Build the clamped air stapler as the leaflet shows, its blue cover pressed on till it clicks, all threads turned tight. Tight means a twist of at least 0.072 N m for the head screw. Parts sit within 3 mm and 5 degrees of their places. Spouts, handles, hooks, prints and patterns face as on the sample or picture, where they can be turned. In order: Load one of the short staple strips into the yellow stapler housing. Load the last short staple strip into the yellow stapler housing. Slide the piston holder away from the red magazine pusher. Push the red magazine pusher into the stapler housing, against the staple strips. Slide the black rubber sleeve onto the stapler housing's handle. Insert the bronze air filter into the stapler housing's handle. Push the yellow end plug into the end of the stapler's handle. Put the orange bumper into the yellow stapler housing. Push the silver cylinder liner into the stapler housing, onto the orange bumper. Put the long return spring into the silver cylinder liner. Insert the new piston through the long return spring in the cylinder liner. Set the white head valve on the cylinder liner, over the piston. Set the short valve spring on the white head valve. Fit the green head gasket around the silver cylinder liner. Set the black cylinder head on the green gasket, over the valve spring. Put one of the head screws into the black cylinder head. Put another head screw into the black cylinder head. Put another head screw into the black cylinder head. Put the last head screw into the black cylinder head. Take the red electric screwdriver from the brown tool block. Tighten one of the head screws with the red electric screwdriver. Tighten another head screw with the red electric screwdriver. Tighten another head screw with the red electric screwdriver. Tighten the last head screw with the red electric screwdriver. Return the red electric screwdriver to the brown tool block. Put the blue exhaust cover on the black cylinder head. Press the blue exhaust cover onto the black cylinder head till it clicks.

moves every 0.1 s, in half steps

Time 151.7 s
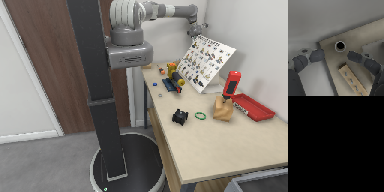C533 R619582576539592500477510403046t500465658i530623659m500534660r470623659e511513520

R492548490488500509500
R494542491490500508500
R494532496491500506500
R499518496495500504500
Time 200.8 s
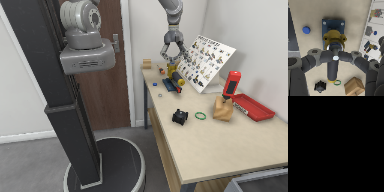C533 R546577476507600500598493517007t500483657i530599675m500513659r470595676e468441473

R499512498
R499514498
hold
hold
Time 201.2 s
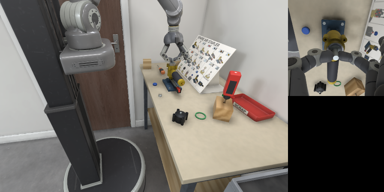C533 R546579476507600500598493517007t500483657i530599675m500513659r470595676e469442473

hold
R500510500
R500514500
R499516498
R499516498
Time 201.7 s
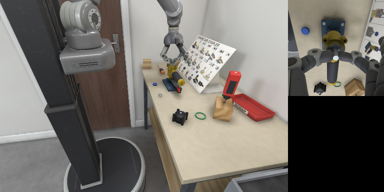C533 R546580476507600500598493517007t500483657i530599675m500513659r470595676e470442474

R499516498
R499518498
R499518498
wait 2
R500508500
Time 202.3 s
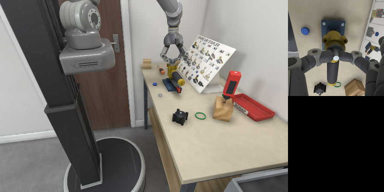C533 R546580476507600500598493517007t500484656i530599675m500514659r470595676e470443474

R500502500t500518488m500469479
R500500500t500507496m500488494
Rt500499500m500499500e496504506
Rt500498499m500502500
